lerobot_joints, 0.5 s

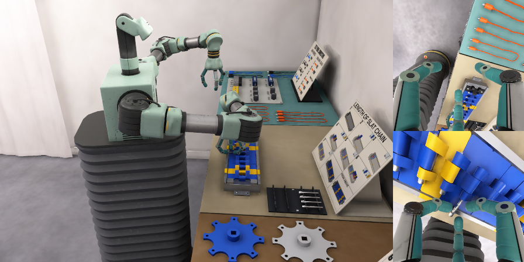R joints 81 6 -95 102 -133 104 -14, 404 55 45, 0 0 -100, -21 -98 0, 28, tips 0 -21 133, 20 11 133, -18 11 133. L joints 110 79 -97 108 -127 126 19, 388 464 213, 0 0 -100, 83 56 0, 72, tips 0 44 146, 38 -22 147, -38 -22 146. Torso joints 397. Base. Camera 173 -1205 807, 6 89 -45, 100 -9 -4
{"right_j1.pos": 81.1, "right_j2.pos": 6.2, "right_j3.pos": -94.8, "right_j4.pos": 102.2, "right_j5.pos": -132.9, "right_j6.pos": 104.2, "right_j7.pos": -13.7, "right_grip.pos": 20, "right_thumb_x.pos": 0.0, "right_thumb_y.pos": -21.3, "right_thumb_z.pos": 132.8, "right_index_x.pos": 20.2, "right_index_y.pos": 11.4, "right_index_z.pos": 132.8, "right_middle_x.pos": -18.4, "right_middle_y.pos": 10.8, "right_middle_z.pos": 132.9, "left_j1.pos": 110.4, "left_j2.pos": 79.2, "left_j3.pos": -97.1, "left_j4.pos": 108.4, "left_j5.pos": -126.9, "left_j6.pos": 126.1, "left_j7.pos": 19.4, "left_grip.pos": 51, "left_thumb_x.pos": 0.0, "left_thumb_y.pos": 43.9, "left_thumb_z.pos": 146.1, "left_index_x.pos": 38.5, "left_index_y.pos": -22.4, "left_index_z.pos": 146.8, "left_middle_x.pos": -37.8, "left_middle_y.pos": -21.9, "left_middle_z.pos": 146.2, "t1.pos": 396.8, "forward.pos": 0.0, "left.pos": 0.0, "turn_left.pos": 0.0}

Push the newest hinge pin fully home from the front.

{"right_j1.pos": 82.4, "right_j2.pos": 5.7, "right_j3.pos": -94.8, "right_j4.pos": 105.9, "right_j5.pos": -137.0, "right_j6.pos": 105.3, "right_j7.pos": -6.8, "right_grip.pos": 40, "right_thumb_x.pos": 0.0, "right_thumb_y.pos": -36.6, "right_thumb_z.pos": 138.9, "right_index_x.pos": 34.2, "right_index_y.pos": 19.7, "right_index_z.pos": 141.5, "right_middle_x.pos": -34.4, "right_middle_y.pos": 19.6, "right_middle_z.pos": 141.4, "left_j1.pos": 110.4, "left_j2.pos": 79.3, "left_j3.pos": -97.1, "left_j4.pos": 108.4, "left_j5.pos": -126.9, "left_j6.pos": 126.1, "left_j7.pos": 19.4, "left_grip.pos": 51, "left_thumb_x.pos": 0.0, "left_thumb_y.pos": 44.1, "left_thumb_z.pos": 146.2, "left_index_x.pos": 38.2, "left_index_y.pos": -22.4, "left_index_z.pos": 146.8, "left_middle_x.pos": -37.3, "left_middle_y.pos": -21.6, "left_middle_z.pos": 146.2, "t1.pos": 396.8, "forward.pos": 0.0, "left.pos": 0.0, "turn_left.pos": 0.0}
